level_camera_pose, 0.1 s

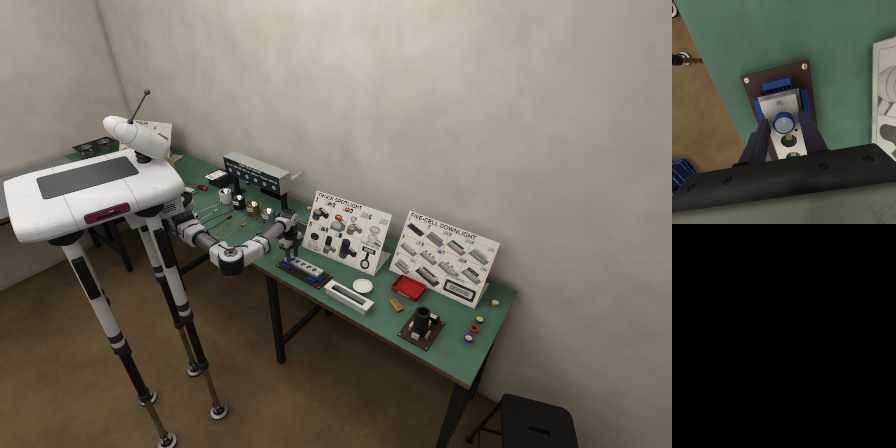R -208 1186 1430, 0 100 0, 60 0 80, 40. Base. Camera 1247, 0 57 82, 100 0 0
R448796608500600500560500580040 B500500500

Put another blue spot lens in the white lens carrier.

R448795608500600500560500580044
